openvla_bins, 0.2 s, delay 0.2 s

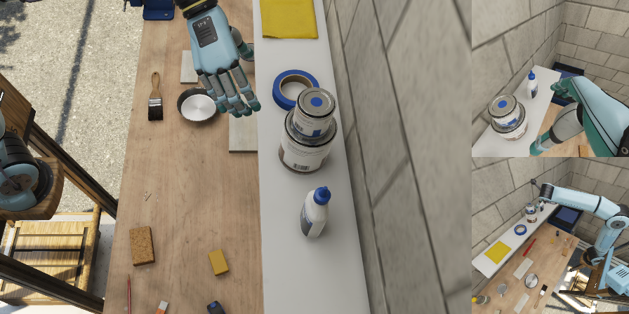R 23 -137 738, 49 41 77, 4 87 -49, 96, tips 15 -13 123, 22 106 123, 4 107 125, -12 107 122, -29 104 102. Camera 1263, 1 -49 -87

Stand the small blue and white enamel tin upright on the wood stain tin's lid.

done
